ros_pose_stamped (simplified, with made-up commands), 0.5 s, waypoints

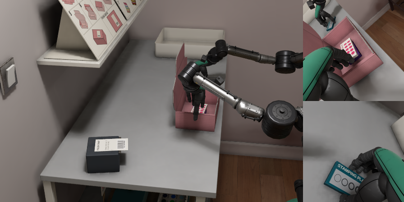R 636 -352 816, 3 0 -100, 83 -56 3, 53, tips 17 13 125, 23 79 128, 2 84 127, -12 91 122, -28 93 108. L 599 128 916, -1 0 -100, 11 99 0, 88, tips 15 5 124, 21 -98 125, 4 -98 125, -12 -99 122, -27 -95 107. Base. Camera 498 1596 1706, 17 -88 -45, -98 -18 -2
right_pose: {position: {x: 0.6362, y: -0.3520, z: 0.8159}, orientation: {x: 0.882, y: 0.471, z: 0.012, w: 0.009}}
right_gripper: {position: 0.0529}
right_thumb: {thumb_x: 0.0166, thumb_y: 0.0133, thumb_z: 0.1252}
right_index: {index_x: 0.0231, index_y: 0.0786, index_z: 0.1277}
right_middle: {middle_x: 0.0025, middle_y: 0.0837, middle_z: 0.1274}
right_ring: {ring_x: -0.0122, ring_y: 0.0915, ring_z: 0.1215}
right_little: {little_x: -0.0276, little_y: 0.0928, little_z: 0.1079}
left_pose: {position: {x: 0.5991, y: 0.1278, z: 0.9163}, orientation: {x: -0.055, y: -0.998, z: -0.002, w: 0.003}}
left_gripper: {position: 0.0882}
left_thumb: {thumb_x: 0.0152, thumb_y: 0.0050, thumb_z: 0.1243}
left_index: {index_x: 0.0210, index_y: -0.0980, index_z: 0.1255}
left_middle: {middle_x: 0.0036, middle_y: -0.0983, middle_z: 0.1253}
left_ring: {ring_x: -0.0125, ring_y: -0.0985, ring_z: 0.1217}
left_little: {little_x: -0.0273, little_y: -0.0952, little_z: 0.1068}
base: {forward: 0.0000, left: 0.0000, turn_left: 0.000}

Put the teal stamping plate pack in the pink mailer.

right_pose: {position: {x: 0.6356, y: -0.3523, z: 0.8133}, orientation: {x: 0.882, y: 0.471, z: 0.013, w: 0.017}}
right_gripper: {position: 0.0481}
right_thumb: {thumb_x: 0.0166, thumb_y: 0.0155, thumb_z: 0.1252}
right_index: {index_x: 0.0221, index_y: 0.0732, index_z: 0.1278}
right_middle: {middle_x: 0.0025, middle_y: 0.0833, middle_z: 0.1284}
right_ring: {ring_x: -0.0122, ring_y: 0.0913, ring_z: 0.1215}
right_little: {little_x: -0.0275, little_y: 0.0928, little_z: 0.1081}
left_pose: {position: {x: 0.5999, y: 0.1274, z: 0.9160}, orientation: {x: -0.055, y: -0.998, z: -0.002, w: 0.003}}
left_gripper: {position: 0.0884}
left_index: {index_x: 0.0209, index_y: -0.0973, index_z: 0.1254}
left_middle: {middle_x: 0.0037, middle_y: -0.0984, middle_z: 0.1253}
left_ring: {ring_x: -0.0125, ring_y: -0.0987, ring_z: 0.1217}
left_little: {little_x: -0.0281, little_y: -0.0992, little_z: 0.1047}
base: {forward: -0.0001, left: 0.0000, turn_left: 0.000}
